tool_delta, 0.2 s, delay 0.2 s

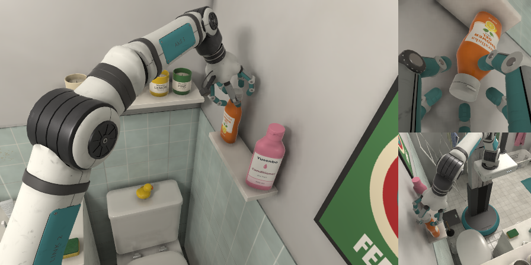R 149 406 736, 51 83 21, -11 -17 98, 66, tips 0 -41 147, 39 -13 147, 23 32 147, -25 34 147, -40 -13 147. Camera 584, 6 61 79, 100 -10 0

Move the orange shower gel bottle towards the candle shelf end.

R499500498500500500508t500496500i504499500m503505500r498503500l496499500
